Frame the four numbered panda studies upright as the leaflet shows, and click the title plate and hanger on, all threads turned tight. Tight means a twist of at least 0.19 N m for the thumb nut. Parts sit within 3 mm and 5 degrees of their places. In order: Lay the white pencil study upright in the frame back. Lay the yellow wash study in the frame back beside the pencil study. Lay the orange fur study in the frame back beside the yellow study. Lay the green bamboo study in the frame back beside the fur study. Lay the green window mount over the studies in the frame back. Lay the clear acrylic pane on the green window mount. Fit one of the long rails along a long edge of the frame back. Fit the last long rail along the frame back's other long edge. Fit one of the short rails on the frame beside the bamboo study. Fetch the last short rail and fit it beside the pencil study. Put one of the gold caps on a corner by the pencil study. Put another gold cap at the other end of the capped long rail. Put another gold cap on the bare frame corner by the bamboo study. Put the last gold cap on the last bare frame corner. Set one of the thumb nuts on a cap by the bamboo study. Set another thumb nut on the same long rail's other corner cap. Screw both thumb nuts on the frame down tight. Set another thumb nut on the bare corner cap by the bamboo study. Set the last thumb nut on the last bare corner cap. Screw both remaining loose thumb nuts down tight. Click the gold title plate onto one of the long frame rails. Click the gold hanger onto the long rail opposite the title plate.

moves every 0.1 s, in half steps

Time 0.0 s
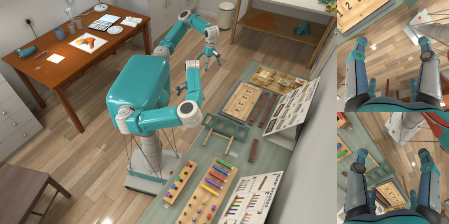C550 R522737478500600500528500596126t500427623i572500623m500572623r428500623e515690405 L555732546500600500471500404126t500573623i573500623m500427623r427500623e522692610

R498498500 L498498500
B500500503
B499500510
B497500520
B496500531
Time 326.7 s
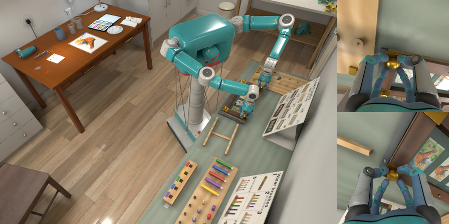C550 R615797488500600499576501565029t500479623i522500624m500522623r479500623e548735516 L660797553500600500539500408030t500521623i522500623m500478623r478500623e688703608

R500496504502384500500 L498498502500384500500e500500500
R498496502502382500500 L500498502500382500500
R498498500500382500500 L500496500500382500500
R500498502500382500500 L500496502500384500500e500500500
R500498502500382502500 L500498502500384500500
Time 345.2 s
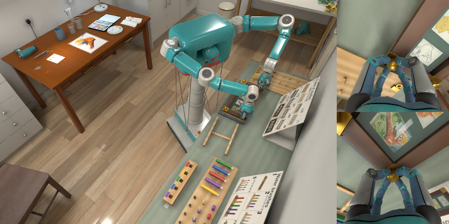C550 R615798488500600499584499446016t500485622i515500623m500515623r485500622e548736516 L660798553500600500422500438017t500515623i515500623m500485622r485500622e688704607

R502496504500566498500 L500496500500566500500e498498496
R500496504500564498500 L500496500500564500500
R500496504500564500500 L500496500500564500500
R502496504500566500500 L500496500498566500500
R502496504498566500500e500494500 L500496500498566500500
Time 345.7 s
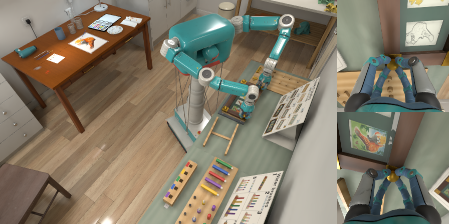C550 R615798488500600499538499408016t500485622i515500622m500515623r485500622e548736517 L660798553501600500400501494017t500515623i515500623m500485622r485500622e688704607

R500496504498566500500 L500496500500566500500e498496496
R500496504500566498500 L500496500500568500500
R500496504500566498500 L498496500500568500500
R500496504500566500500 L498496500500566500500
R502496504500564500500 L498496502500562500500
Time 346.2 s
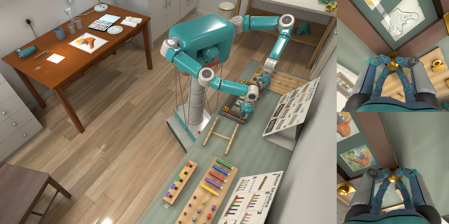C550 R615798488500600499479499402016t500486622i515500622m500515623r485500622e548736516 L660798553501600500415500552017t500515623i515500623m500485622r485500622e687704607

R502496504500540498500 L498496502500542500500
R500496504500516498500
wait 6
L498494502
hold
hold
Rt500513493i481500490m499480489r519500489 Lt500487493i481500490m500520489r519500489
Rt500501500i499500500m500499500r501500500 Lt500501500i499500500m500501500r501500500
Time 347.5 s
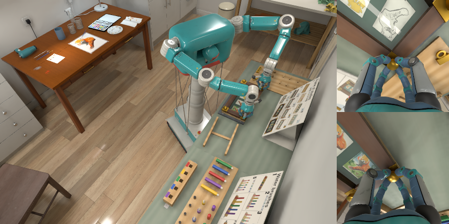C550 R615798488500600499462499407017t500485622i515500623m500516623r485500622e548736516 L660798553501600500424500566017t500515623i515500623m500484623r485500622e688704607

Rt500498500i501500500m500501500r499500500 Lt500501500i501500500m500499500r499500500
Rt500497500i502500500m500502500r498500500 Lt500502500i502500500m500498500r498500500
R500498502t500496499i503500499m500502499r498500499 Lt500503499i503500499m500497499r497500499
Rt500494500i507500499m500506499r494500499 Lt500507499i507500499m500494499r494500499
Rt500494501i507500500m500506499r493500500 Lt500507500m500493500r493500500
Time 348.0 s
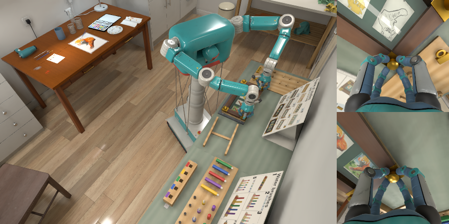C550 R615798489501600499461500408027t500480622i519500622m500521623r480500622e548736516 L660798553501600500426500567027t500520622i520500623m500480623r480500623e687704607

Li505500500m500496500r495500500
Rm500502500r498500500
Rt500499500r499500500 Lr499500500
Rt500499500
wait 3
R498486500t500498500i502500500m500501500r499500500 L498488502t500502500i503500500m500497500r498500500
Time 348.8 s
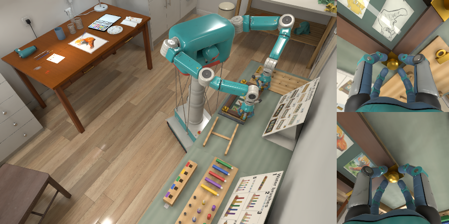C550 R615798489501600499461500408036t500475623i525500623m500525623r475500623e548736516 L660798553501600500426500567036t500525623i525500623m500476623r475500623e687704607

R496472500 L500474504500498500500
R488460500 L502462510498490500500t500502500e500474518
R474454502t500501500i499500500 L504460520498478500500
R444462497t500506498i493500498m500493498r506500498 L506472540500454500500
R418472495500502500500t500501500i499500500m500499500r501500500 L509486558502432500500
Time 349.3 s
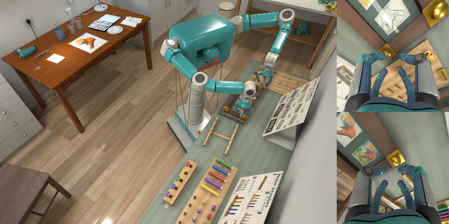C550 R606789488501600499461499408033t500477622i523500622m500523622r477500622e538736507 L661790560501600499411501545041t500527623i527500623m500473623r473500623e688698614

R402478497r500500501 L513494568502420500500
R396478497m500502501e394514449 L515498574500414500500
R396478497e396506459 L513500578500412500500
R396480497502502502500 L513500576500412500500
R396480495 L515498574500412500500
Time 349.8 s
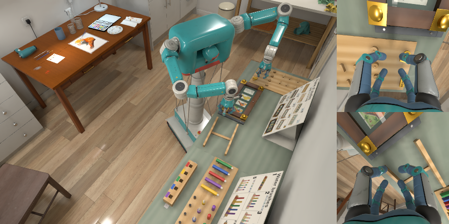C550 R581784487501600499460499408036t500475623i525500623m500524623r475500623e509740494 L665790578500600500403500474041t500527623i527500623m500473623r473500623e690698634

R394480495 L515498576500410500500
R394478495e394476485 L513498576500412500500
R394480495500502500500e394466491 L515500576500412500500
R396480495e400472501 L515500574502412500500
R396480495e400480511 L515500574502410502500
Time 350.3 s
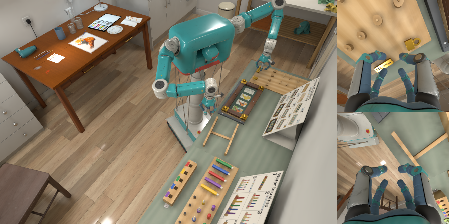C550 R552779485500600499459499409036t500475623i525500623m500525623r475500623e480736491 L670791599500600500456500410041t500527623i527500623m500473623r473500623e685698658

R396478495502502500500 L515498572500414500500
R394478495 L513498568500422500500
R394480495 L508500548500444500500
R396480495 L504502526502468500500
R398482493502502502500 L502502510502486500500
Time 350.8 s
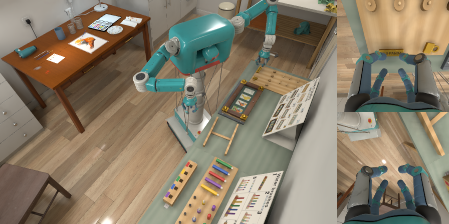C550 R523774483501600499458500409036t500475623i525500623m500525623r475500623e452728500 L673792613500600500515500401041t500527623i527500623m500473623r473500623e677696673

R402482493 L502500504
R420484497 L500500502
R446488499
R472492498
hold
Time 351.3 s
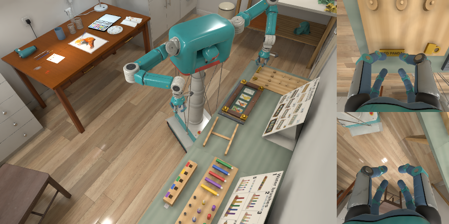C550 R504771482500600500457500410036t500475623i525500623m500525623r475500623e437718510 L673792614500600500517500401041t500527623i527500623m500473623r473500623e677696673

hold
L500498500
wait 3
R498500500 L502500500
hold
hold
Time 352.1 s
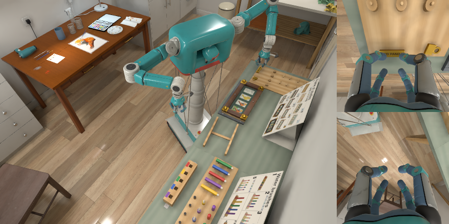C550 R504771482500600500457500410036t500475623i525500623m500525623r475500623e437718510 L674793614500600500517500401041t500527623i527500623m500473623r473500623e678696673

hold
L500508502
L500522504
L500538506
L498548506
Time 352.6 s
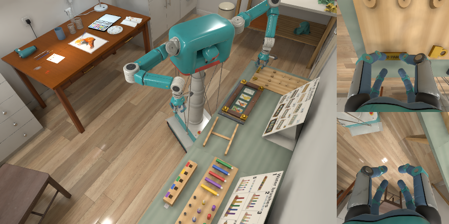C550 R504771482500600500457500410036t500475623i525500623m500525623r475500623e437718510 L674798614500600500517500401041t500527623i527500623m500473623r473500623e680697670

L498542504
L500530502
L500516502
L500508502
hold
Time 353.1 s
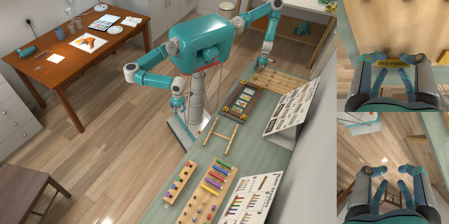C550 R504771482500600500457500410036t500475623i525500623m500525623r475500623e437718510 L674806615500600500517500401041t500527623i527500623m500473623r473500623e683699664

hold
L498498500t500496500i497500500m500503500r503500500
Li496500500m500504500r504500500
Lt500495500m500504500
L500498502t500495500i496500500m500504500r504500500
Lt500501500i496500500m500504500r504500500
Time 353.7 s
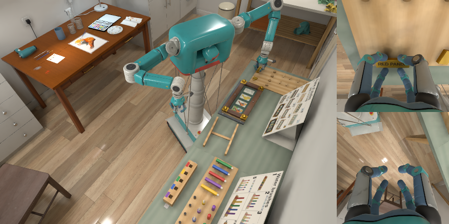C550 R504771482500600500457500410036t500475623i525500623m500525623r475500623e437718510 L674806614500600500517500401032t500522623i524500623m500477623r477500623e684699664

Lt500501500i496500500m500504500r499500500
Lt500496499i497500499m500504499r504500499
Lt500490497i490500496m500510496r510500496
Lt500487495i484500493m500515493r517500493
Lt500492497i489500496m500511495r510500496
Lt500496498i492500497m500507497r508500497
Lt500495498i491500496m500509496r509500496
Lt500494497i490500495m500510495r511500495
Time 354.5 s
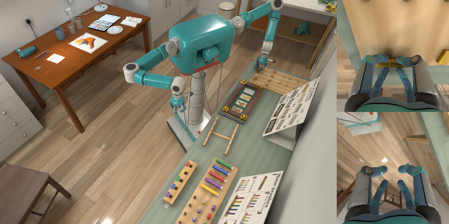C550 R504771482500600500457500410036t500475623i525500623m500525623r475500623e437718510 L674806615500600500517500401026t500519622i521500622m500480622r479500622e683699664

Lt500493497i488500495m500512495r512500495
Lt500492496i487500494m500513494r513500494
Lt500491496i486500493m500514493r514500493
L500498500
L500496500
L500488500t500493497i488500495m500512495r512500495
L500480500t500495498i491500496m500509496r509500496
L500466500
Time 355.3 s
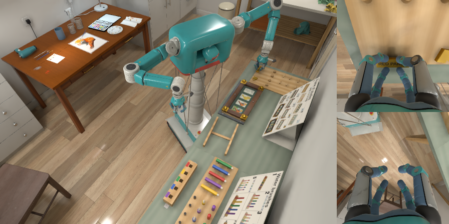C550 R504771482500600500457500410036t500475623i525500623m500525623r475500623e437718510 L674804615500600500517500401026t500519622i521500622m500480622r479500622e683699665

L498454500
L494450494
L490454482
L476466460
L461482438
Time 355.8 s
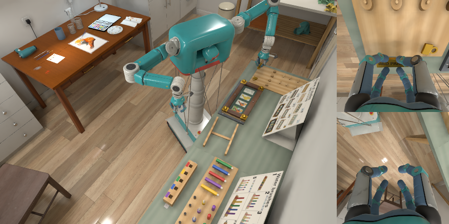C550 R504771482500600500457500410036t500475623i525500623m500525623r475500623e437718510 L671792610500600500517500401025t500519622i521500622m500480622r480500622e680697669

L451492424
L447498417e543510388
L443498419e535508380
L439496423e523508378
L433498427e513512378
